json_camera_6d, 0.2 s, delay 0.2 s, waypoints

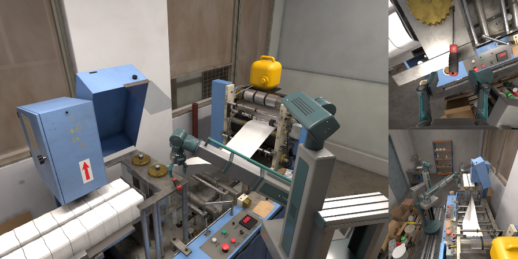R -88 226 1328, -6 83 56, 91 -19 38, 66. Base. Camera 1979, 0 -90 -43
{"arm": {"position": [-0.088, 0.226, 1.328], "rotation": [-0.416, -0.530, 0.739, 0.908, -0.188, 0.375], "gripper": 0.066}, "base": [0.000, 0.000, 0.000]}

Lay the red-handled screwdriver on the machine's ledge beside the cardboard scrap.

{"arm": {"position": [-0.093, 0.273, 1.366], "rotation": [-0.390, -0.478, 0.787, 0.920, -0.173, 0.351], "gripper": 0.066}, "base": [0.000, 0.000, 0.001]}
